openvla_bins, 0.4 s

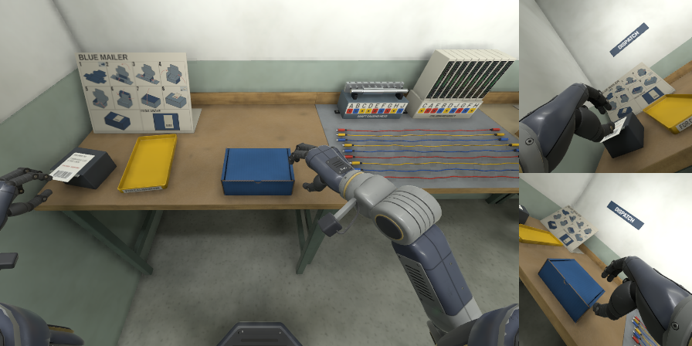R 101 -1 512, -27 17 95, -40 -92 5, 52, tips 15 13 125, 24 81 125, 7 81 125, -10 40 66, -21 39 60. L -541 33 531, 3 -25 97, -4 97 25, 22, tips 15 -29 124, 24 -66 125, 6 -66 125, -10 -40 65, -21 -39 59. Base. Head 0 48. Camera 1405, 0 -67 -74

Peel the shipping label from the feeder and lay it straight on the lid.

128 128 128 128 128 128 138 128 128 128 128 128 128 128 128 128 128 128 128 128 128 128 81 138 162 146 122 115 69 128 128 128 128 128 128 128 128 128 128 128 128 128 128 128 128 128 128 128 128
